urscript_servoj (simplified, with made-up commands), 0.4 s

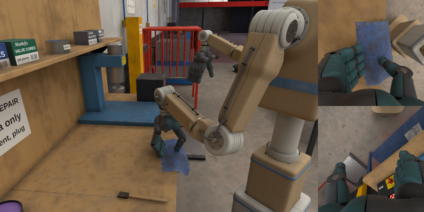R joints 55 15 59 17 -112 -81, 662 -242 228, 0 0 -100, 0 100 0, 156, tips 0 -96 181, 43 93 184, 14 93 184, -14 93 184, -43 93 184. L joints 2 18 105 23 -109 51, 383 314 30, -4 -6 -100, -72 -70 7, 44, tips 0 36 181, 43 -34 184, 14 -34 184, -14 -34 184, -43 -34 184. Torso joints 703. Camera -265 893 596, 72 -58 -38, -63 -78 -1
right: servoj([0.9565, 0.2625, 1.0343, 0.2992, -1.9613, -1.4217])
right: rq_move(0)
right: set_thumb([0.000, -0.096, 0.181])
right: set_index([0.043, 0.093, 0.184])
right: set_middle([0.014, 0.093, 0.184])
right: set_ring([-0.014, 0.093, 0.184])
right: set_little([-0.043, 0.093, 0.184])
left: servoj([0.0425, 0.3150, 1.8396, 0.3973, -1.8966, 0.8909])
left: rq_move(183)
left: set_thumb([0.000, 0.036, 0.181])
left: set_index([0.043, -0.034, 0.184])
left: set_middle([0.014, -0.034, 0.184])
left: set_ring([-0.014, -0.034, 0.184])
left: set_little([-0.043, -0.034, 0.184])
set_torso([0.703])

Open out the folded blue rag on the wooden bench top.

left: servoj([-0.0339, 0.2124, 1.9376, 0.3123, -1.9416, 0.8748])
left: rq_move(182)
left: set_middle([0.014, -0.035, 0.184])
left: set_little([-0.043, -0.033, 0.184])
